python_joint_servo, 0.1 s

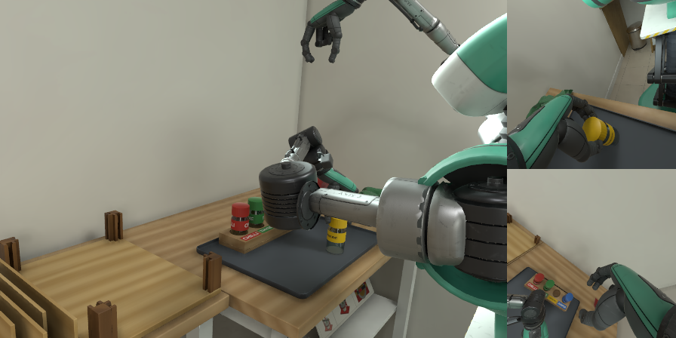R joints 149 34 -94 71 -80 97 -143, 513 -168 489, -1 -1 -100, 100 1 -1, 45, tips 16 17 124, 24 77 125, 7 77 125, -10 40 66, -21 39 60. L joints 91 2 -79 71 112 -80 -63, 414 -160 95, 1 0 -100, 65 76 1, 37, tips 14 -19 124, 24 -70 125, 5 -71 125, -10 -42 56, -22 -41 51. Torso joints 227. Base. Camera 6 745 449, 59 -77 -24, -79 -62 5
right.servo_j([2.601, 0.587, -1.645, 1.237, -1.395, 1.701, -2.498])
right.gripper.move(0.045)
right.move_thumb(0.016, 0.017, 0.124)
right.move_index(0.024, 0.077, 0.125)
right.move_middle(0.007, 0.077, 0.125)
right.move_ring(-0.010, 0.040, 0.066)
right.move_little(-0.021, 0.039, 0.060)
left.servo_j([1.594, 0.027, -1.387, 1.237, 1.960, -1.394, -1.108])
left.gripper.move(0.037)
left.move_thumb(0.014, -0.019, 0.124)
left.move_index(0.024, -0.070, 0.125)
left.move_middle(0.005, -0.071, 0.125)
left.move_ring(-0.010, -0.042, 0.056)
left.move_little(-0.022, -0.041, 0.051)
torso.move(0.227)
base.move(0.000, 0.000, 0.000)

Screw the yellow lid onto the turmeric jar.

right.servo_j([2.600, 0.588, -1.645, 1.234, -1.395, 1.701, -2.502])
right.move_thumb(0.016, 0.017, 0.125)
right.move_index(0.024, 0.076, 0.125)
right.move_middle(0.007, 0.076, 0.125)
right.move_little(-0.022, 0.039, 0.059)
left.servo_j([1.599, -0.187, -1.381, 0.906, 1.992, -1.714, -1.599])
left.gripper.move(0.022)
left.move_thumb(0.018, -0.056, 0.112)
left.move_index(0.022, -0.053, 0.120)
left.move_middle(0.005, -0.052, 0.118)
left.move_ring(-0.011, -0.042, 0.057)
left.move_little(-0.021, -0.041, 0.051)
